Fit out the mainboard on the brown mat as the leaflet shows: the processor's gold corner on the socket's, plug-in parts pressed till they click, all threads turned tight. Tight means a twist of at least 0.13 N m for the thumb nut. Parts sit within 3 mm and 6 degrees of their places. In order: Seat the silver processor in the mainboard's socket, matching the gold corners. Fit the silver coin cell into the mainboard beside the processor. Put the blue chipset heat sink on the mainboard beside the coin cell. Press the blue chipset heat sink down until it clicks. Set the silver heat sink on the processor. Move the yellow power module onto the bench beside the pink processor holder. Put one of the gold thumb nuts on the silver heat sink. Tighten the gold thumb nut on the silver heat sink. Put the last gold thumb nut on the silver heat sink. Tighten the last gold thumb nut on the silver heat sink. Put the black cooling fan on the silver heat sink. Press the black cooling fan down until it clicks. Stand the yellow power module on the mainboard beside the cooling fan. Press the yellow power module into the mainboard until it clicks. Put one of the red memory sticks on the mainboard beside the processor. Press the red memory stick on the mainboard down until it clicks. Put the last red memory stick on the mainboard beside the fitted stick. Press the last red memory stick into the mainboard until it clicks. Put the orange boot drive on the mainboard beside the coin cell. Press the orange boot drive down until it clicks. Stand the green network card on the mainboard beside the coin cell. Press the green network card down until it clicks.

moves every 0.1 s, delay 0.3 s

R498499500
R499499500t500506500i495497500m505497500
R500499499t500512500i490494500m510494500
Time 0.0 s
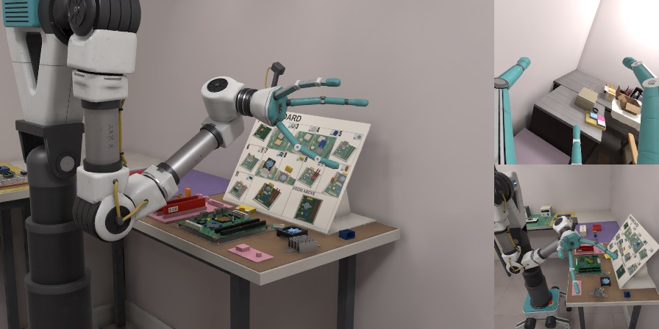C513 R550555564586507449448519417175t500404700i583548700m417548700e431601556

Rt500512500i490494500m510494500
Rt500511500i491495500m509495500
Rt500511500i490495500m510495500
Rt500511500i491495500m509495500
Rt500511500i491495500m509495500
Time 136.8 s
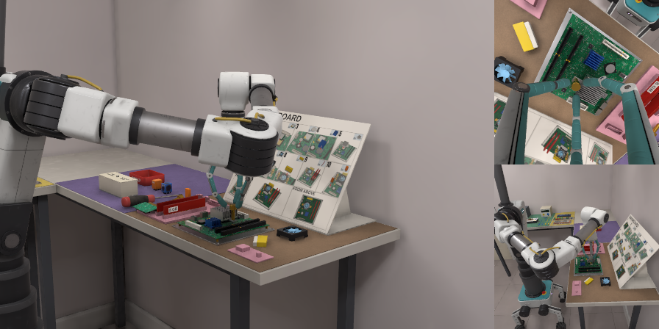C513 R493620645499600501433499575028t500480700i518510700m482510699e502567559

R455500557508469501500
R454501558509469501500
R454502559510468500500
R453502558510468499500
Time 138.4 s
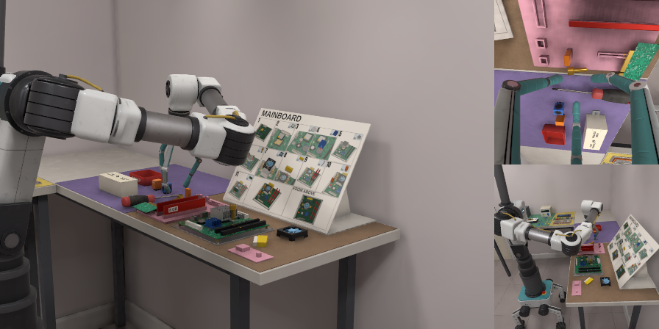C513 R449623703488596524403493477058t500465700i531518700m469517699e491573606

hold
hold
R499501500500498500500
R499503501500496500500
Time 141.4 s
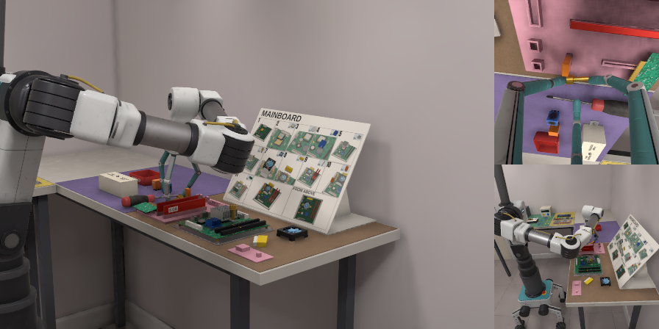C513 R449632703486596523404493471045t500472700i525516699m475515699e490578605

Rt500508498i492492498m507496498
hold
hold
R498489500
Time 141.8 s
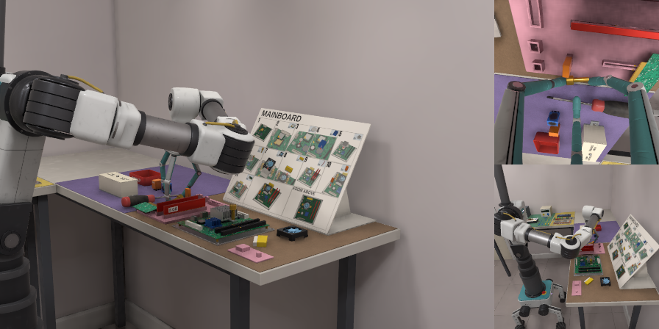C513 R449632703486596523404493471038t500474699i524516699m482511698e490578605

R498478500
R498465500
R499457499t500494502i504503502m494503502
R504454495499502500500
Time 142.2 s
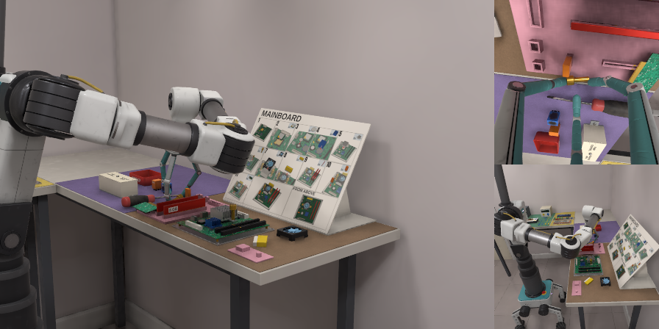C513 R449631703486596523404493471031t500478698i520513698m484510697e491577605

R505460492499503500500
R505474493t500499500
hold
hold
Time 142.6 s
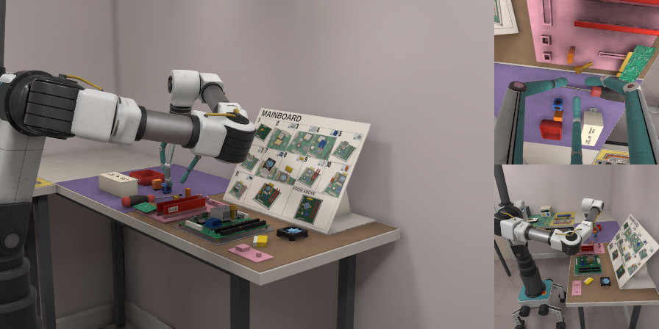C513 R449618702487596523404493472037t500474700i522512699m479512699e492572606

hold
R499490500
R498483500499500500500
R498483503492501500500
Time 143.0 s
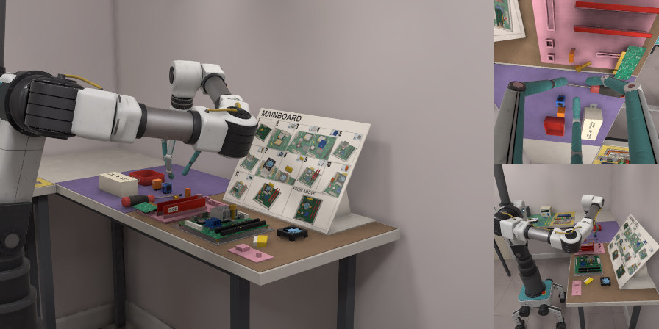C513 R451614701487596523404493474038t500474699i522513699m478512699e493569605

R498490506484502499500t500503500i498499500m502499500
R497503509475503499500t500503499i496498499m503498499e475474550
R497516511468504498500t500507498i491495497m508495498e466466559
R497523512464505497500t500500501i499500500m500500501e454461566
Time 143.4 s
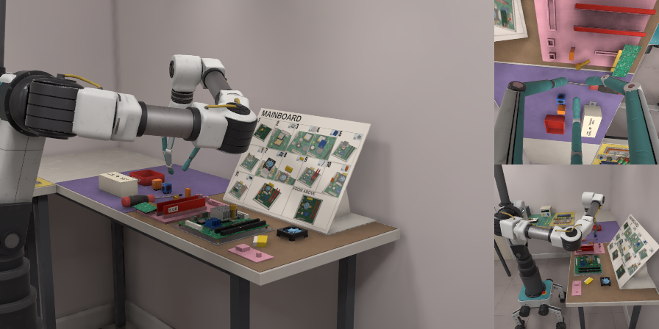C513 R451610701487597519404492475038t500474699i522513699m478512699e492566607

R498526512463505496500t500503500i497498500m503498500e442465570
R499525512466505496500t500498501i504502502m497502501e432476569
R500523510470504495500i502501501e425490563
R501519509476504496500e424503553
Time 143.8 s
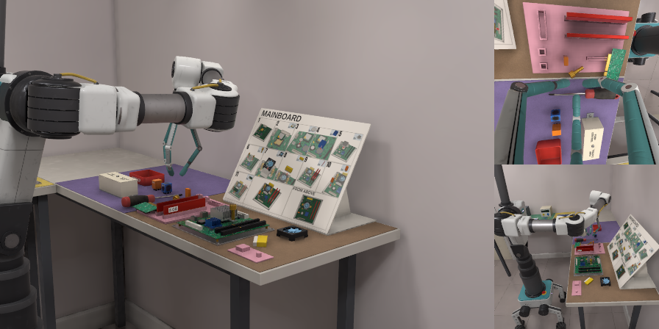C513 R450615702489598485403486482028t500478699i517510698m482510699e482557624

R500517506483503496500
R499513503490502497500
hold
hold
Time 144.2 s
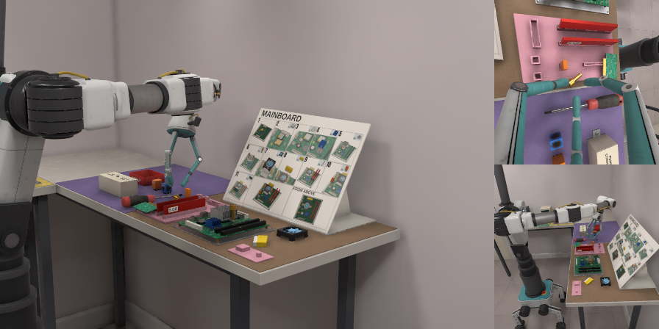C513 R450622703491588454401485491031t500478699i519511699m481511699e460551645

hold
hold
hold
hold
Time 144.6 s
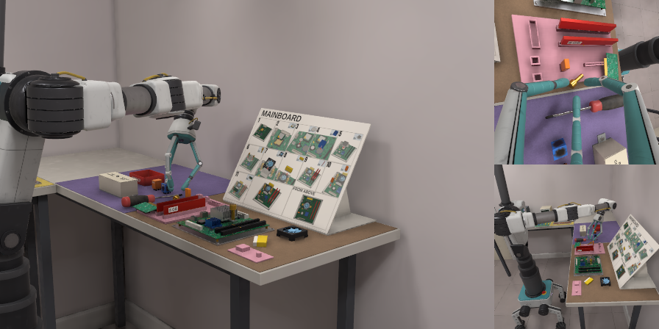C513 R450625703492586449401487493032t500478699i519511700m481511699e449554651

hold
hold
R499498498
hold
hold
R498499498
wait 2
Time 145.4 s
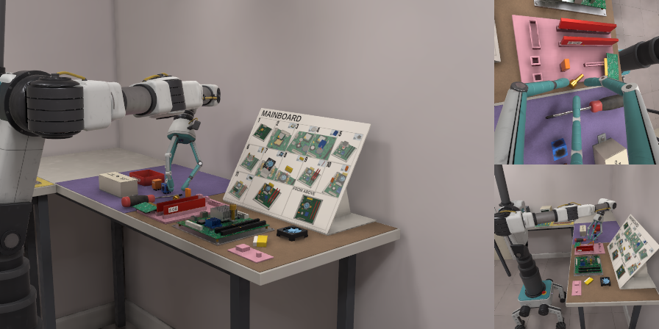C513 R450625703493586449401487493032t500478699i519511700m481511699e449554651

hold
R498500498
R498502497500499500500
R498503496
R498504495499499500500
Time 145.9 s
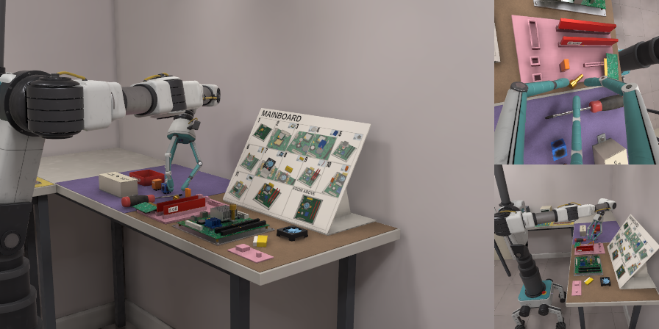C513 R450625703493586449401487493032t500478699i519511700m481511699e450554651

R498505495
R498505495
R498505495
R498505495
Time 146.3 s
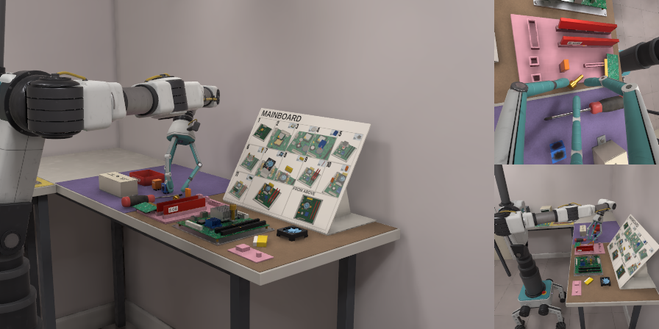C513 R450626702493586449401487492032t500478699i519511700m481511699e451555650

R498505495
R498505495
R498505495
R498505495
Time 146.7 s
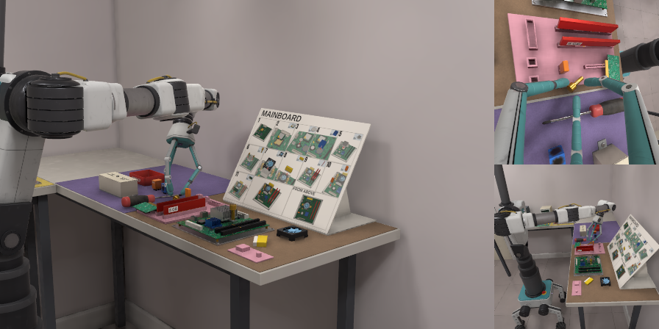C513 R450628701493585448401487492032t500478699i519511700m481511699e452556649

R498505496
R498505496
R498504496
hold
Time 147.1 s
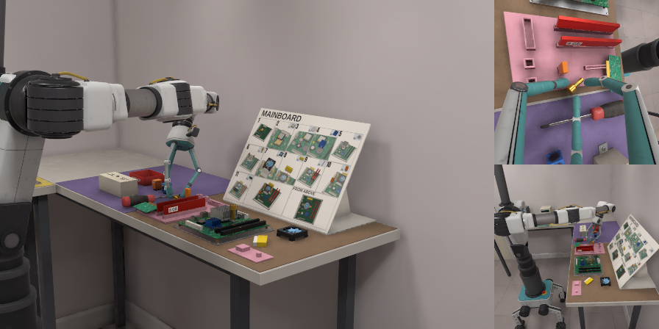C513 R450630700493585448401487492032t500478699i519511700m481511699e454556648

hold
hold
hold
R499499500t500505500i496497500m504498500
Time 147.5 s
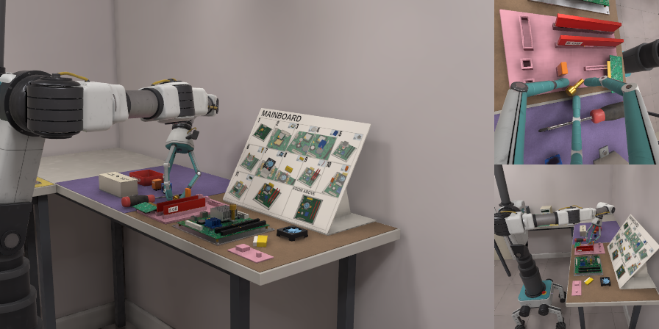C513 R450631699493585448401487492032t500478699i519511700m481511699e456557647

R500500501m508495500
R500500502t500505500i496497500m503498500
R499500502t500505500i495498500m503498500
Rt500501500i498499500
Rt500504498i494497497m508495497
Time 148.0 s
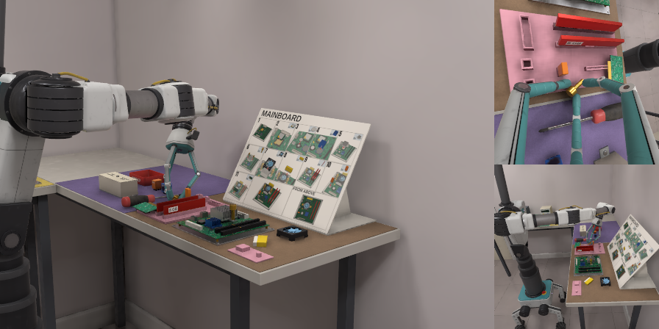C513 R450632699493585448401487492022t500482699i516509699m486508699e455557647

Rt500506497i492495496m512493496
Rm510494497
Rt500507498i495497499m508492497
Rm506491497
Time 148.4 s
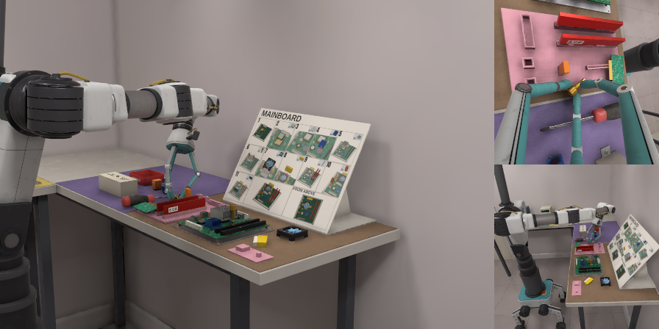C513 R450632700493585448401487492016t500484699i510506698m488508699e454557648

Ri497499500m506490497
hold
R499497499
R499488499
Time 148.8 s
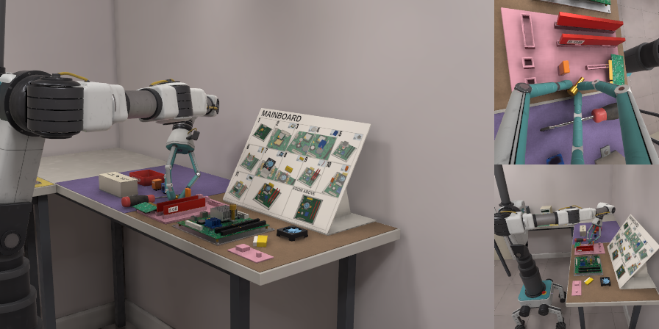C513 R450632700493585448401487492011t500484699i506503697m490509699e454558648

R499477499
R499464499m506490496
R499457498501500500500e506473496
R503455492506500496500e526462483
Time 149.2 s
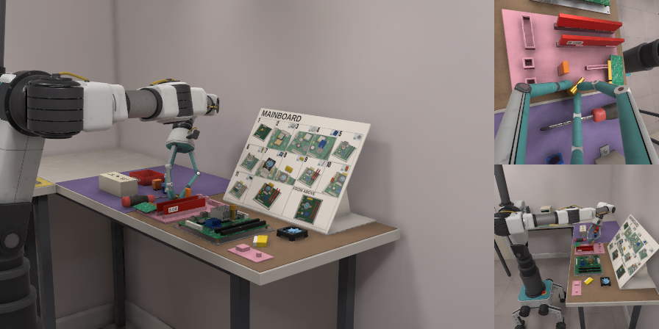C513 R450630700493585448401487492011t500484699i506504697m489508699e454557648

R507457483511501492500e544451467
R512468473517503488500e558449450
R514480465521504486500
R516489460525505485500i500499499m507489496
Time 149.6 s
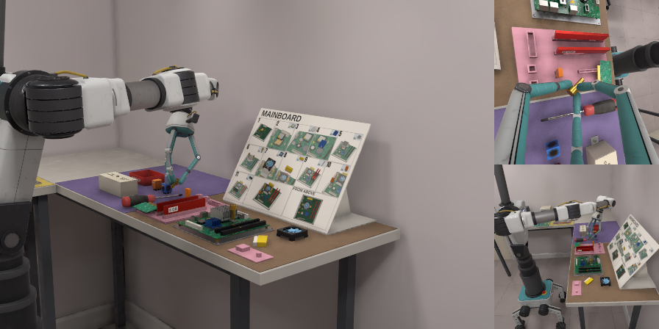C513 R451618699495587451401489491011t500484699i505504697m488507699e458549646

R518494455529505483500
R520496450532505482500e553476415
R521498447535505481500e548482408
R521499446537505481500
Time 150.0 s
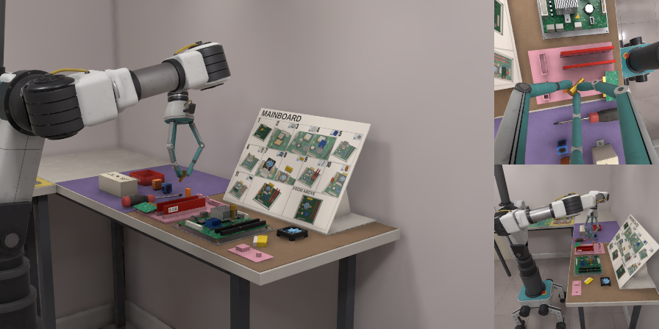C513 R457612691508596473400507495011t500484699i505504697m488507699e477534629

R521500447538505481500
R520501447538505482500
R520503448538505483500
R520505451537504485500
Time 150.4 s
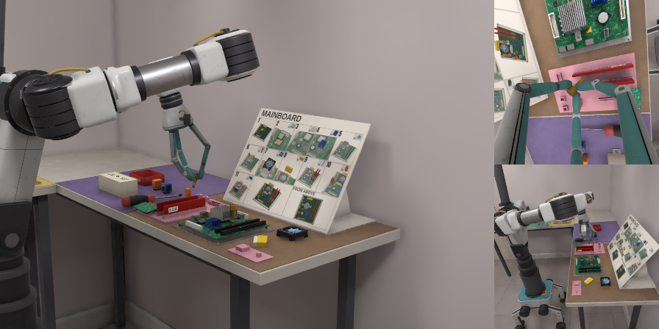C513 R467612677529595510404528508012t500484699i506503696m488507699e493526601

R517511458532503487500e511528430
R512517468525502490500e508531447
R505522481516501494500
R501522491e503530484
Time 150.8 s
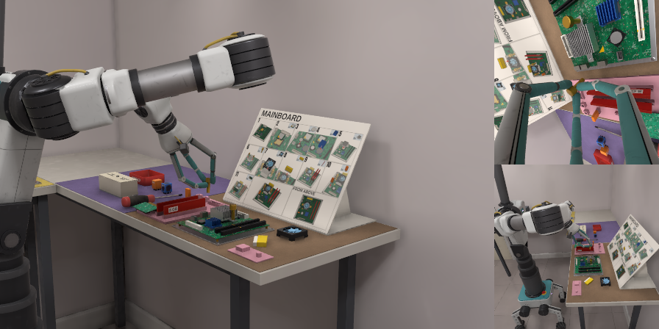C513 R476613663546577544411538527012t500484699i506503696m488507699e501528574

R499516497
hold
hold
Ri501500500m507490496
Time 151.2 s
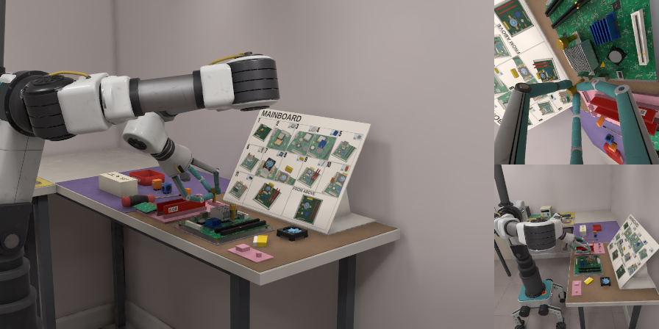C513 R479619657551565556414537534012t500484699i506503696m488507699e503537561

hold
hold
Ri498499499m508491496
hold
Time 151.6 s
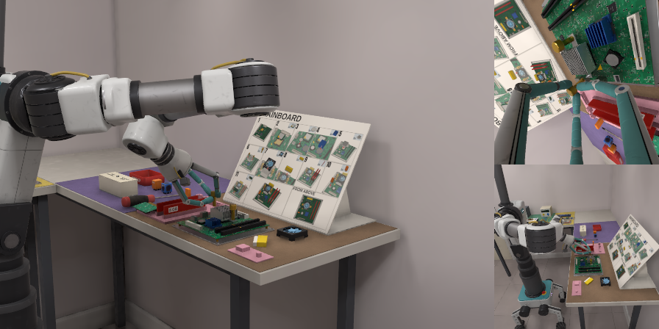C513 R479620657551565557414538535012t500484699i506503696m488507699e503540561

R499499501
R499499502i500501501
hold
hold
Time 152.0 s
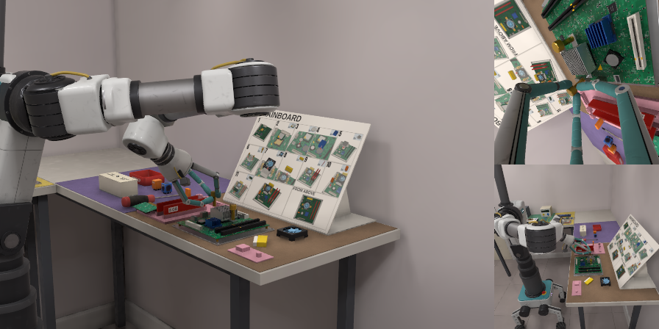C513 R479620657551565556414538535011t500484699i506503696m488507699e503540561

Ri498498499
hold
Ri500500499
hold
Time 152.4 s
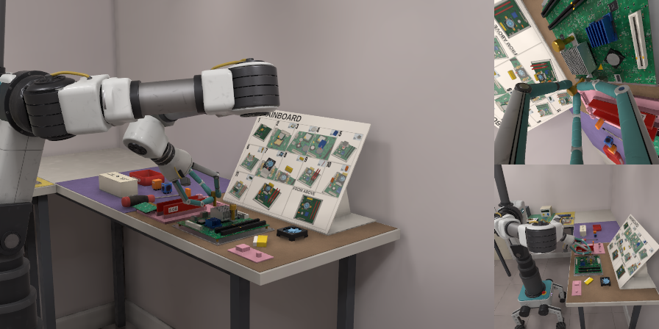C513 R479620658551565556414538535012t500484699i506504697m488507699e503540562

R498500500500500501500
R498502500500501502500i498499500
R498503500500501503500
R499505501499501503500i500500501
R499505501
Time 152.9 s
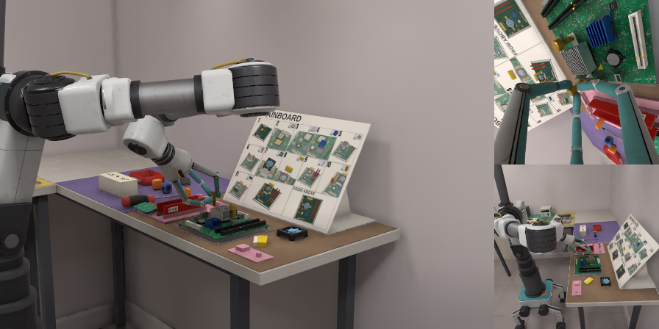C513 R479620658551565556414537535012t500484699i506504696m488507699e503540561

R499506501500500502500
R498506500
R498506500
R498506500i497499499
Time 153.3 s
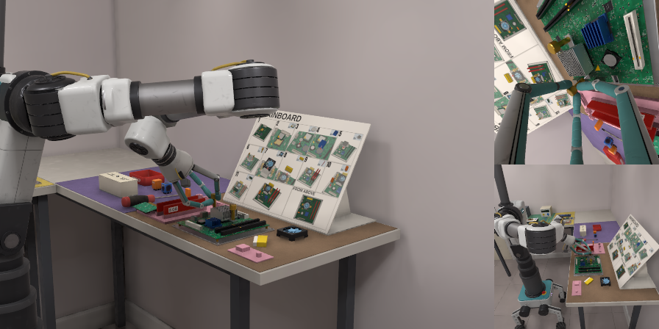C513 R479622658550567555413535535012t500484699i506503697m488507699e503541561

R499506500
R498504500e500509494
R499498500t500507498i501500500e500499494
hold
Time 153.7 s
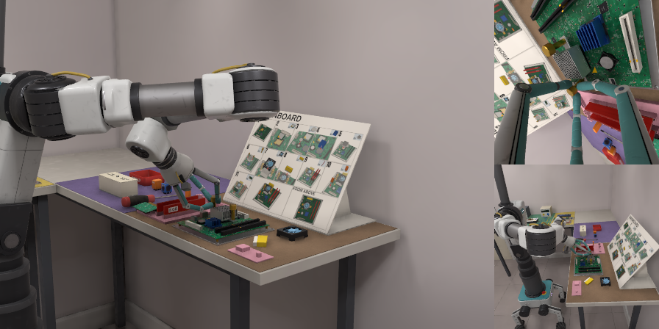C513 R479624658549567556413534536012t500484699i506503697m488507699e504542561

Ri499499500m509493497
hold
Rt500508498m509491496
Ri501500500
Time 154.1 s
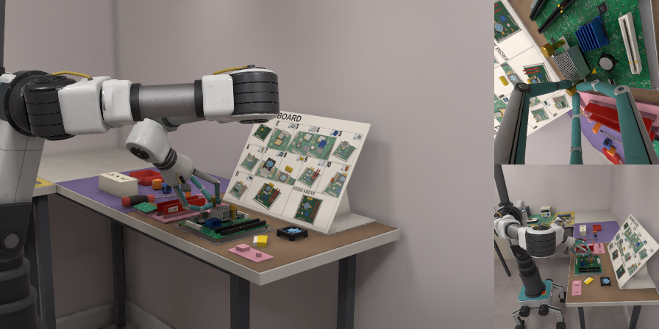C513 R479625658549567556413534535012t500484699i505503696m488506699e504543560

R498500500
R498502500499500499500t500507499m508491497
R498504500t500507498i498499499
hold
R499499500500500500500
hold
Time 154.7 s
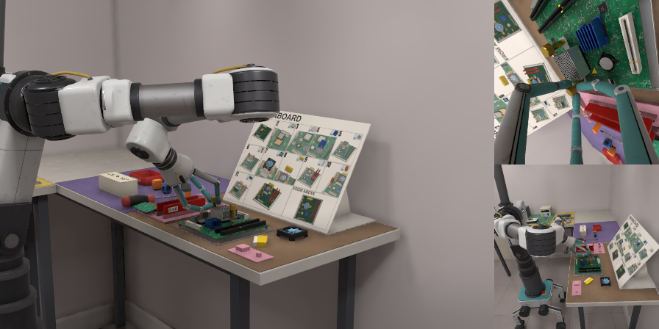C513 R479625658549567556413534535012t500484699i506503697m487506699e504542561

hold
Ri501501500
hold
Ri499500500m509492496
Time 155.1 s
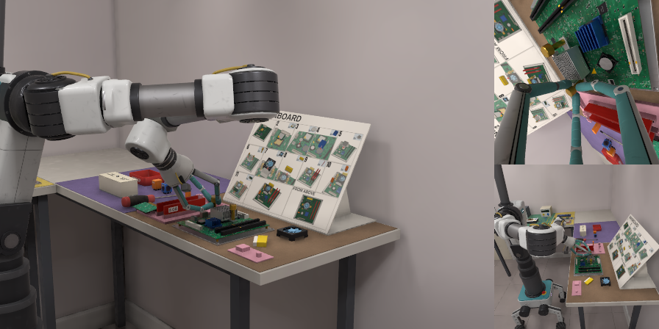C513 R479625658549567556413534535011t500483699i504502696m487506699e504543561

Rt500507498m508494497
Rt500503499i499500500m503497499
Rt500499500i501500500m499500500
Ri502501500
Rt500498500i503501500m498500500
Rt500498500i503502500m498501500
Rt500496500i503502500m497501500
Rt500498500
Ri507504502m497502500
Ri508504502
Ri507504502
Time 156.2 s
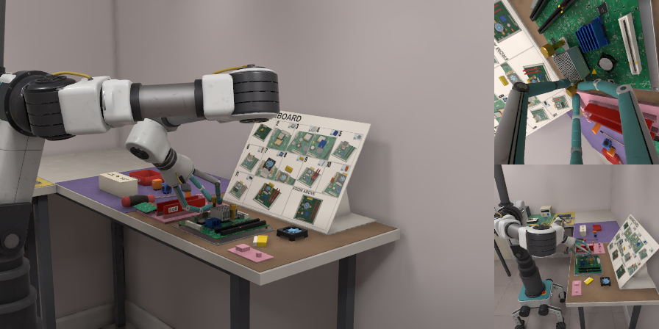C513 R479625658549567556413534535019t500480699i508505696m484508699e504543561

R500497501496500503500i504502501
R501495502490499507500i502501501
R503492504482497511500
R504489506476493515500i501501501e495472498
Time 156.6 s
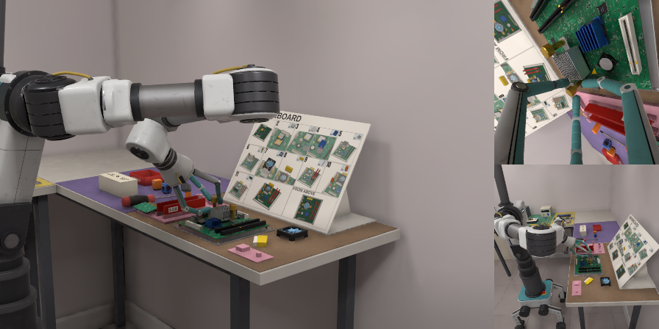C513 R479625658549567556413534535028t500479699i516509698m481510699e504543561

R504488508471488517500
R505488510467482518500t500501500i499499500m501500500
R505489510467475518500t500502500i496498499m504498499
R505492511468469518500t500500501i499499500m501500500
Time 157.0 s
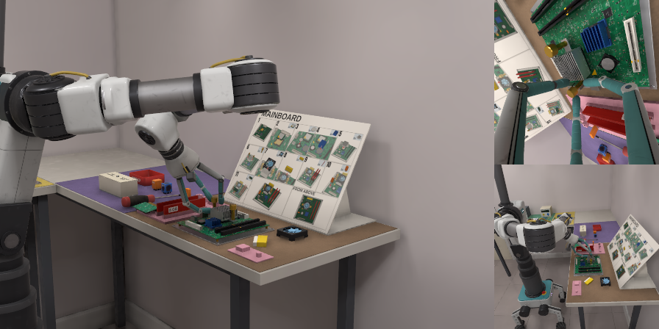C513 R480625658541579545409531528029t500479699i518510699m481510699e503537560

R504494509472467518500t500502499i497498499m503499499
R503496507477468516500t500501500i501500501m499500501
R501497505485476512500
R499498503492485507500
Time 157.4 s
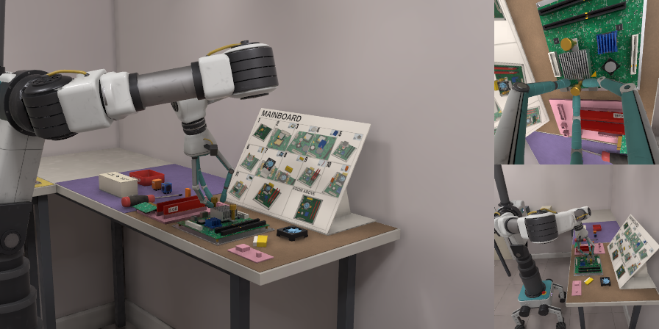C513 R481623659518597519402519497025t500480699i516509699m484509699e502531566

hold
hold
hold
hold
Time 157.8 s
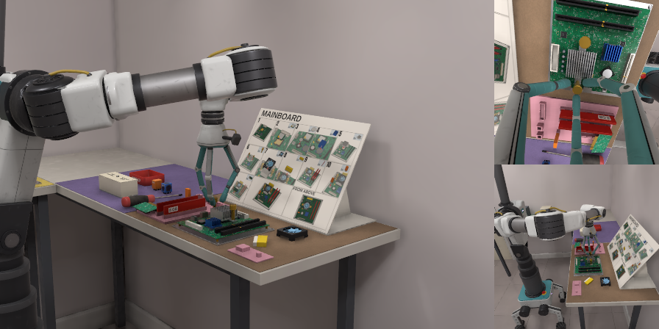C513 R481623659501600501406501467026t500481699i517509700m483509700e502533574

R498499499
R498500498500497500500
R498500498500479499500
R498500498500458499500e501503497
R499499499500441499500
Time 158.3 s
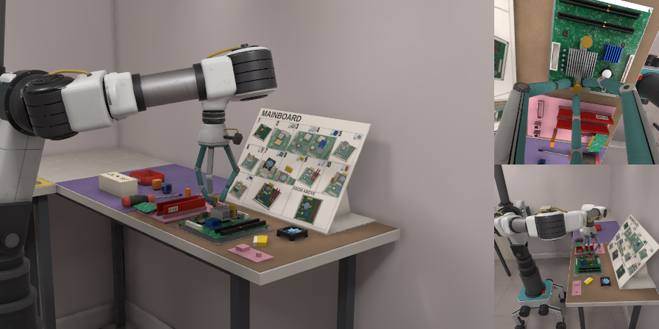C513 R481622659500600500406500465026t500481699i517509700m483509700e502533575

R499499500500433500500
R499499500500430500500e501505498
R499499500500429500500
R499499500500428500500
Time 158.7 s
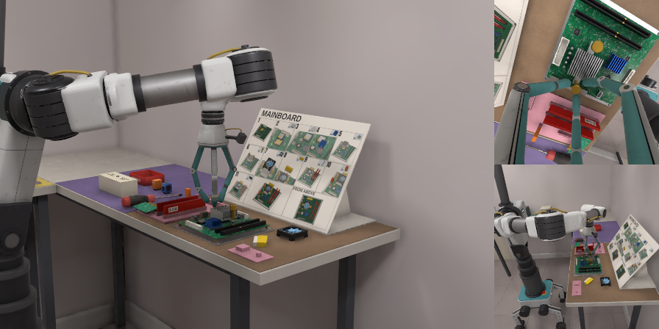C513 R480623659500600500424500435026t500481699i517509700m483509700e502534574

R499499500500428500500
R499499500500428500500e501506498
R498499500500429500500
R498498500500429500500
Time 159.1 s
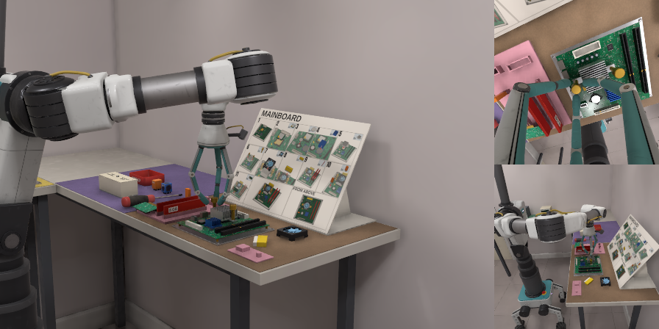C513 R480623659500600500490500400026t500481699i517509700m483509700e502536574

R498499500500429500500e501504497
R499499500500428500500
R499499500500428500500
R499498500500428500500
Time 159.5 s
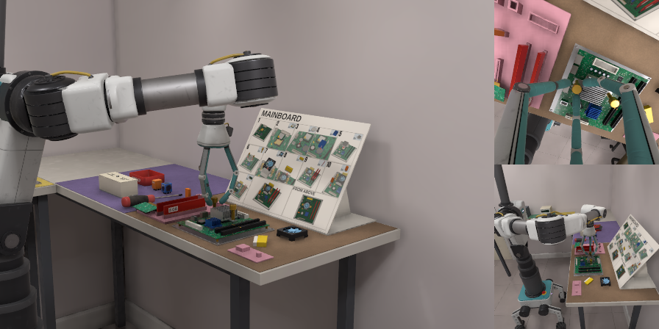C513 R480623659500600500563500422026t500481699i517509700m483509700e503537574

R499499500500429500500e501505497
R499499500500429500500
R499499500500429500500
R499499500500428500500e500502500
